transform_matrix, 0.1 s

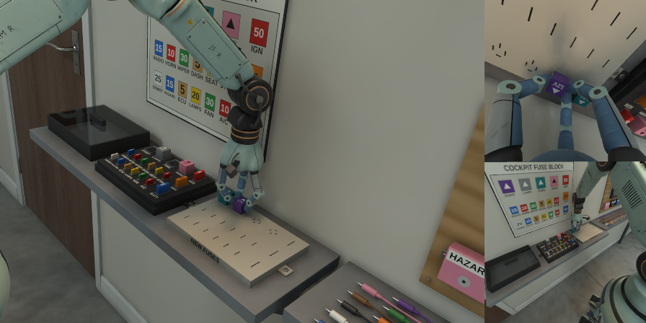R 458 -317 41, 0 0 -100, 27 96 0, 15, tips 0 -33 145, 5 5 144, -5 5 145. Base. Camera -297 -698 552, 80 40 -44, 49 -86 11
matrix: -0.964 0.265 -0.002 0.458 0.265 0.964 -0.003 -0.317 0.001 -0.003 -1.000 0.041; gripper: 0.015; thumb: 0.000 -0.033 0.145; index: 0.005 0.005 0.144; middle: -0.005 0.005 0.145
base: 0.000 0.000 0.000

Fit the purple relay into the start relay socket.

matrix: -0.964 0.265 -0.001 0.458 0.265 0.964 -0.002 -0.317 0.001 -0.003 -1.000 0.041; gripper: 0.032; thumb: 0.000 0.005 0.126; index: -0.029 -0.017 0.107; middle: 0.029 -0.017 0.106
